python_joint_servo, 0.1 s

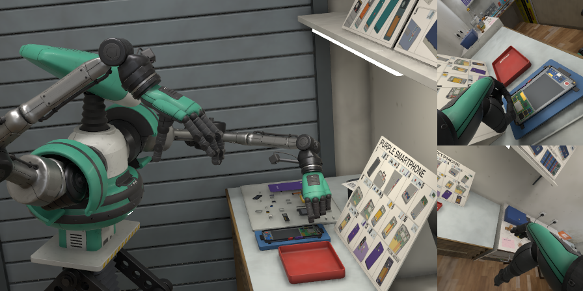R joints 20 118 20 94 -65 83 -167, 414 -413 1301, 0 0 -100, 100 0 0, 96, tips 15 -12 123, 21 106 124, 4 106 125, -13 107 122, -28 104 102. L joints 67 58 -63 82 107 -69 -61, 534 257 895, 1 0 -100, -24 97 -1, 0, tips 18 -40 106, 20 -50 107, 7 -45 65, -10 -43 58, -22 -41 53. Torso joints 256. Base. Camera 797 -1554 1650, -26 93 -27, 96 25 -9
right.servo_j([0.349, 2.052, 0.356, 1.641, -1.136, 1.455, -2.914])
right.gripper.move(0.096)
right.move_thumb(0.015, -0.012, 0.123)
right.move_index(0.021, 0.106, 0.124)
right.move_middle(0.004, 0.106, 0.125)
right.move_ring(-0.013, 0.107, 0.122)
right.move_little(-0.028, 0.104, 0.102)
left.servo_j([1.176, 1.006, -1.105, 1.434, 1.863, -1.199, -1.071])
left.gripper.move(0.000)
left.move_thumb(0.018, -0.040, 0.106)
left.move_index(0.020, -0.050, 0.107)
left.move_middle(0.007, -0.045, 0.065)
left.move_ring(-0.010, -0.043, 0.058)
left.move_little(-0.022, -0.041, 0.053)
torso.move(0.256)
base.move(0.000, 0.000, 0.000)

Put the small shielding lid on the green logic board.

left.servo_j([1.181, 1.007, -1.107, 1.435, 1.866, -1.202, -1.068])
left.move_thumb(0.018, -0.042, 0.105)
left.move_index(0.020, -0.048, 0.106)
left.move_middle(0.007, -0.044, 0.067)
left.move_ring(-0.010, -0.042, 0.059)
left.move_little(-0.021, -0.040, 0.054)
